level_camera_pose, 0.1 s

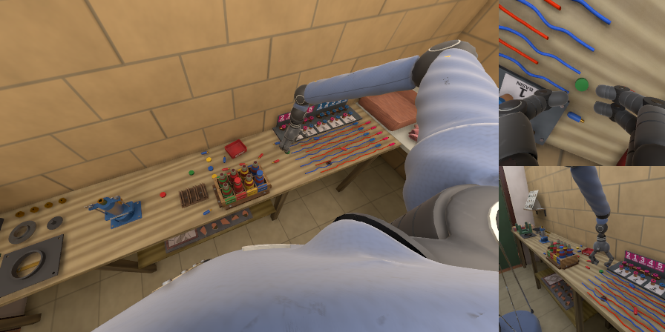R 242 858 699, 0 100 0, -65 0 -76, 41, tips 0 -33 159, 15 31 160, -15 31 160. Base. Head -15 57. Camera 1741, 0 84 54, 100 0 0
R561715425500600500435500424041t500500500i500500500m500500500 B500500500 E500500

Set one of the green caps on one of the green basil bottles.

R561720425500600500435500424041
